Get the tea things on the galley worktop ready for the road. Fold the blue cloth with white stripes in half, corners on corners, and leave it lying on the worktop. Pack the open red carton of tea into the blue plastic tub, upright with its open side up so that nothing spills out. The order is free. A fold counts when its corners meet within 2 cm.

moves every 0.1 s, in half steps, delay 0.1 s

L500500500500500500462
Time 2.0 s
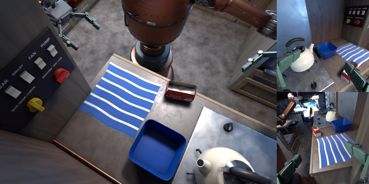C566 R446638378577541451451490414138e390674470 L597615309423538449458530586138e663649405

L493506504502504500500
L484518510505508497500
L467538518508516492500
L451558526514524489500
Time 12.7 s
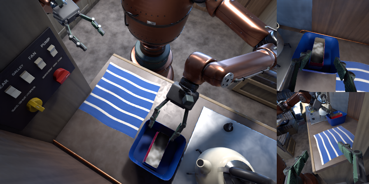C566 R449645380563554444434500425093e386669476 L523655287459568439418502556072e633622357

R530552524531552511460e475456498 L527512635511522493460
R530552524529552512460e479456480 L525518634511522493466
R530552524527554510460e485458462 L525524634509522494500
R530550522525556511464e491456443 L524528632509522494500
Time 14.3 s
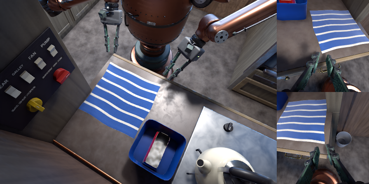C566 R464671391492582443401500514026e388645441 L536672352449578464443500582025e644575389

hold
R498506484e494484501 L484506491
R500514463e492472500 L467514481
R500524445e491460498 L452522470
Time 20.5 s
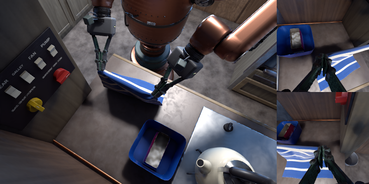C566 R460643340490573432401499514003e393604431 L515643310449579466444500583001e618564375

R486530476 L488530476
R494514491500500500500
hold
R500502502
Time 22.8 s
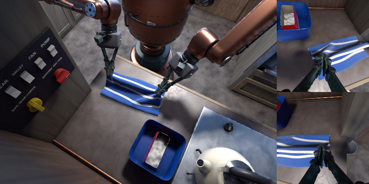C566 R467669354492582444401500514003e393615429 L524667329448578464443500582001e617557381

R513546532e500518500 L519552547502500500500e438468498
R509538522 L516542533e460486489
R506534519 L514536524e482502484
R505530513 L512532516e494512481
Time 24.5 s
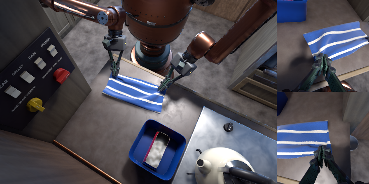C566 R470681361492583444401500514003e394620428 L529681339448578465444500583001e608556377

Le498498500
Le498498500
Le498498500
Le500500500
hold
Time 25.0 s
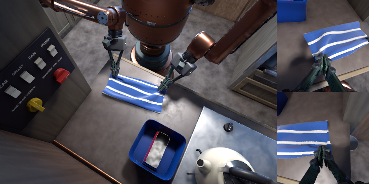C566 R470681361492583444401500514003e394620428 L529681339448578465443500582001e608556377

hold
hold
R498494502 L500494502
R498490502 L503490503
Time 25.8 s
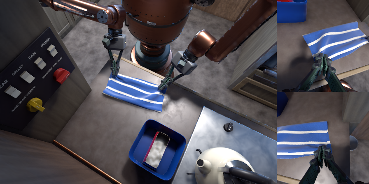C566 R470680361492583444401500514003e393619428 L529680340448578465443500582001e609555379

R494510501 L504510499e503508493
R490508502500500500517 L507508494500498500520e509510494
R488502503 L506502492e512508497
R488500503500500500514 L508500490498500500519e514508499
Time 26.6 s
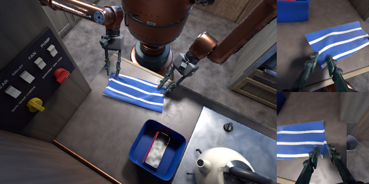C566 R466681362492583445401500514032e391620431 L531680337449578464443500582032e613557378

R501448522 L522446514
R507440539 L539440526
R509442555 L551444535
R508450562 L556452538
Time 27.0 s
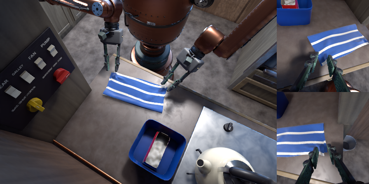C566 R467672367493583444401500514032e390614433 L537671340448578464443500582032e624555390

R509460566 L557462542
R508468562e494468512 L555468541
R506472554 L547474536
R505480540 L535482527
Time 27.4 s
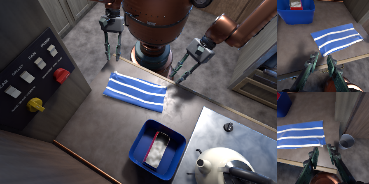C566 R468665377493582444401500514032e389609435 L546665347448578464443500582032e638559406

L520490516
hold
hold
hold
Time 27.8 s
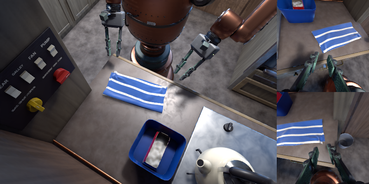C566 R468664380492583444401500514032e389608436 L548664349448578464443500582032e641560410

hold
R502508489500504500493
R505520476500508500500
R508536455500514500500
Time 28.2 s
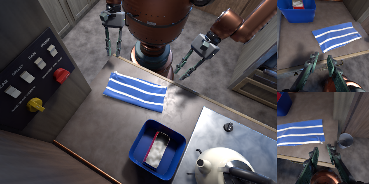C566 R469665378491583445401500516025e390609434 L548664349449578464443500582032e641560410

R511548440500518500500
R512554436500520500500
R511554440500520500500 L500500500
R506552454500514500500
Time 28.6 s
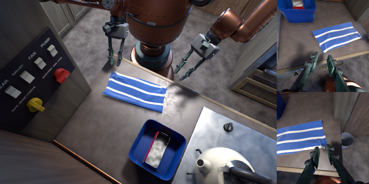C566 R470674368485583446403500526025e396615426 L548664349449578464443500582032e641560410

R503548467
R497540480498504500500
R498530490
R499518496
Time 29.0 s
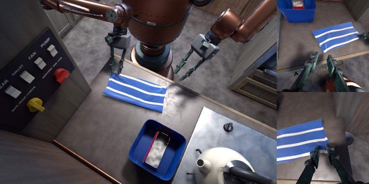C566 R470681364483583447405500530025e398620423 L548664349449578464443500582032e641560410

R500510500500500500487
R502502500
R502502500500500500490
R504500499500500500491
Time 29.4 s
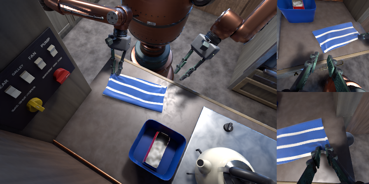C566 R471682363483583447405500530012e399620423 L548664349449578464443500582032e641560410

R504500499500500500494
R502500500500500500493
R500500500500500500495
R500498500
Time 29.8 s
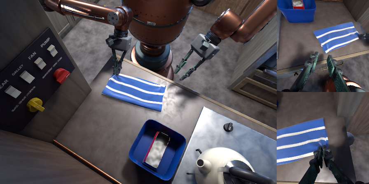C566 R471682363483583447405500530004e399621422 L548664349449578464443500582032e641560410

hold
R500498500
hold
hold
hold
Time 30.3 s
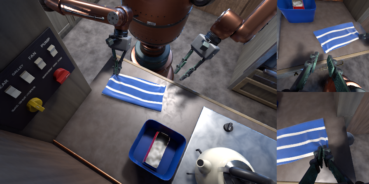C566 R471682363483583447405500530003e399620422 L548664349449578464443500582032e641560410

hold
R498490498
R495482497
R493474495500498500500
R491476496
R493484497
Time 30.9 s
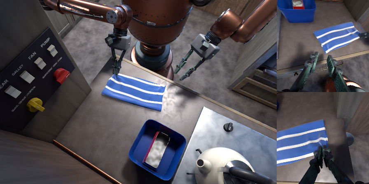C566 R470679362483583447404500530003e398619423 L548664349449578464443500582032e641560410

hold
hold
R500498500
hold
hold
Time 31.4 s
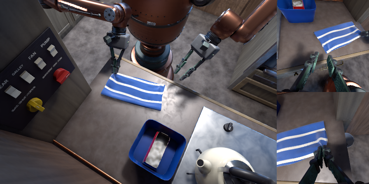C566 R470678362484583447404500529003e398618423 L548664349449578464443500582032e641560410

R498510502e500500500
R497520503e497506503
R495526503500502498500e495510505
R495524503
R493516504
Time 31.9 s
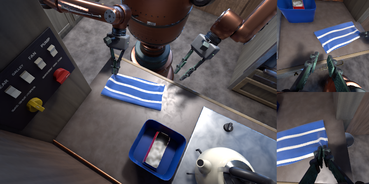C566 R469681362484583447405500530003e397619424 L548664349449578464443500582032e641560410

R491508504500500500511
R487502505
R485500506500500500520
R483500506500500500500
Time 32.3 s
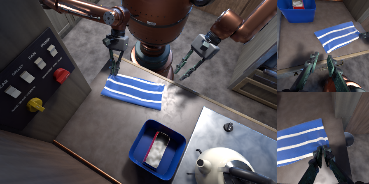C566 R468682363484583446405500530015e396620426 L548664349449578464443500582032e641560410

R484500504500500500517
R488502503
hold
hold
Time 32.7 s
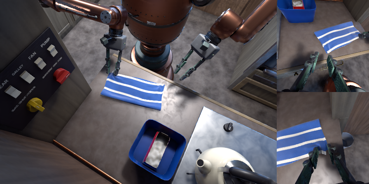C566 R465682364484583446405501530036e394619428 L548664349449578464443500582032e641560410

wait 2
R498500500
R498484502
R501466506
R508442525
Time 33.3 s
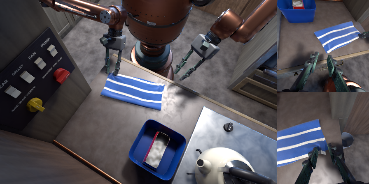C566 R465681364484583446405501530036e394618428 L548664349449578464443500582032e641560410

R516430550
R521432573
R523442583
R521458575e511466493
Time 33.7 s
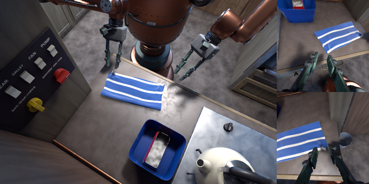C566 R468670372484583446405501530036e394612428 L548664349449578464443500582032e641560410

R517470558e511468493
R510484533e509482494
R506492515
hold
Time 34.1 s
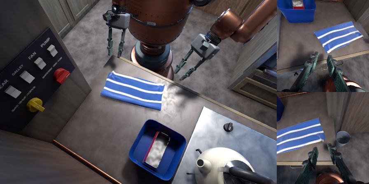C566 R470665381484583446405501530036e395608427 L548664349449578464443500582032e641560410

hold
hold
hold
R496514484496500501492
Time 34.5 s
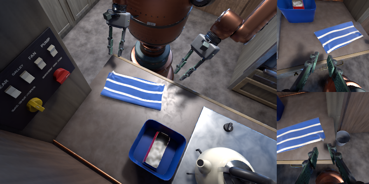C566 R471665381484583446405500530036e395608427 L548664349449578464443500582032e641560411

R494528466491498504500
R489546445485498506500
R488554431479496507500
R487558435483498506500
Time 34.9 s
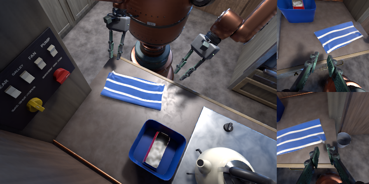C566 R470670375482580442404500529028e395613426 L548664349449578464443500582032e641560411

R490556449487498505500
R492548467492498502500
R496540481
R496524491
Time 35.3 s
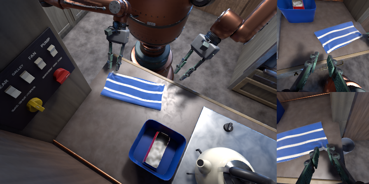C566 R468679367481575436404499528028e396619426 L548664349449578464443500582032e641560411

R498512498
hold
hold
hold
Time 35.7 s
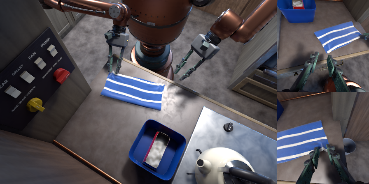C566 R468681366481574436404500528028e395620426 L548664349449578464443500582032e641560411

R500500500500500500485
Re502492500
hold
hold
hold
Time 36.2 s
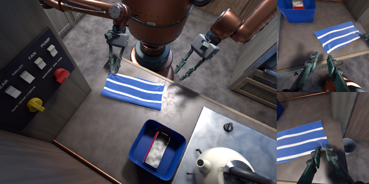C566 R468681366481574436404500528013e395619426 L548664349449578464443500582032e641560410

hold
R500498500500500500487
hold
hold
hold
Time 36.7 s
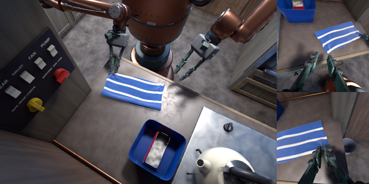C566 R468681366481574436404500528005e395619426 L548664349449578464443500582032e641560410

hold
hold
hold
hold
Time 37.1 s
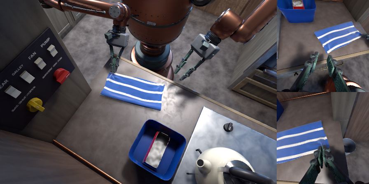C566 R468681366481574436404500528002e396619426 L548664349449578464443500582032e641560410

hold
hold
R500494500
R500484498
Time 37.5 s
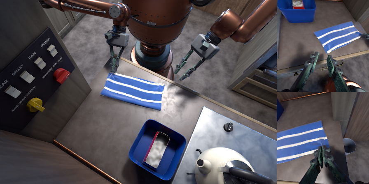C566 R468681366481574436404500528002e396619426 L548664349449578464443500582032e641560410

R500474492
R499468486
R498472484
hold
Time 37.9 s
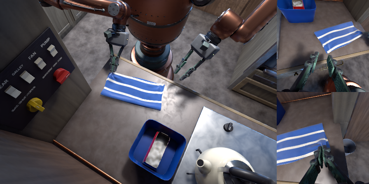C566 R467677364481574436404500528002e396617426 L548664349449578464443500582032e641560410

hold
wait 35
R498502498
R494504499500500500512
R490506500
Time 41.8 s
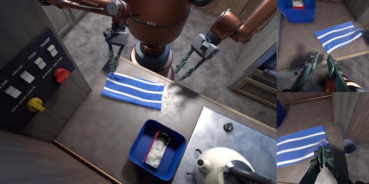C566 R467676363481574436404500528002e395616426 L548664349449578464443500582032e641560410

R486504503500500500522
R484504504
R484502504500500500521
R484500504
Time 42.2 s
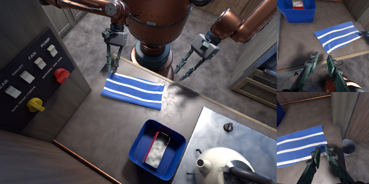C566 R465677364481574436404500528029e394617428 L548664349449578464443500582032e641560410

R489496505
R495482507
R501468514
R509454539
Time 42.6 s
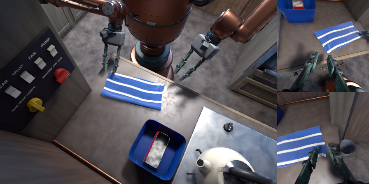C566 R464675365481575436404500528037e392615430 L548664349449578464443500582032e641560410

R517450566e504462499
R524452587e509460494
R525458593e514462489
R522468579
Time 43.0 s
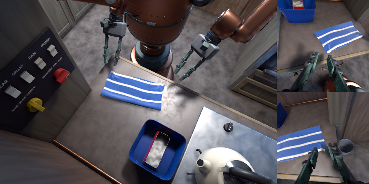C566 R466668375482574436404500528037e393609430 L548664349449578464443500582032e641560410

R516478560
R510488533
hold
R501498504
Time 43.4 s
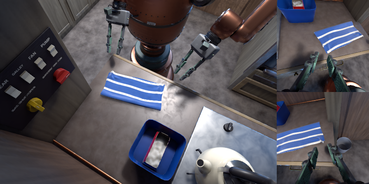C566 R469664384481574436404500528037e395607428 L548664349449578464443500582032e641560410

hold
hold
hold
hold
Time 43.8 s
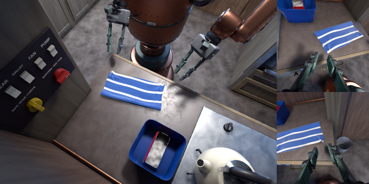C566 R469664385481574436404500528037e395607428 L548664349449578464443500582032e641560410

hold
hold
hold
hold
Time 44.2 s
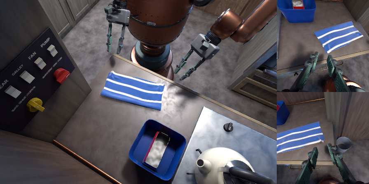C566 R469664384481574436404500528037e395607428 L548664349449578464443500582032e641560410

done
